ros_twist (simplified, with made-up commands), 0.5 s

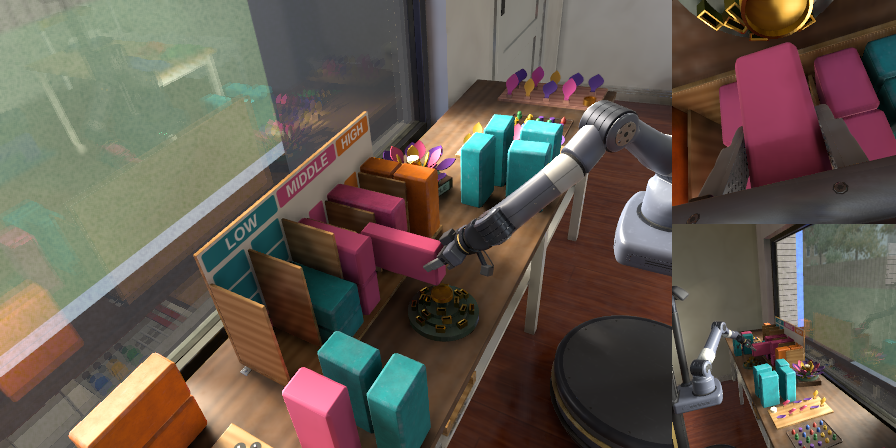R 549 499 178, 70 -1 -71, 1 100 -1, 54. Base. Camera 92 1410 1094, 52 -61 -60, -82 -54 -16

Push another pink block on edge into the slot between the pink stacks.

twist: {linear: {x: 0.145, y: -0.002, z: -0.056}, angular: {x: 0.00, y: 0.00, z: 0.00}}
gripper: {position: 0.052}
cmd_vel: {linear: {x: 0.000, y: 0.000}, angular: {z: 0.000}}
